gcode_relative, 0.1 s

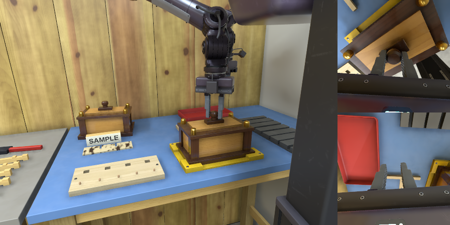R 523 -6 170, 0 0 -100, -95 -31 0, 27. L 248 119 140, 0 0 -100, -49 -87 0, 28. Base. Camera -393 313 351, 95 -7 -29, -8 -100 -4

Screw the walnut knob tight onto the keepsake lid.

T1 G91 G1 X0.4 Y0.2 Z-0.2
T2 G91 G1 X-0.3 Y-0.5 Z0.0 A0.0 B-0.1 C-9.5 S18.0
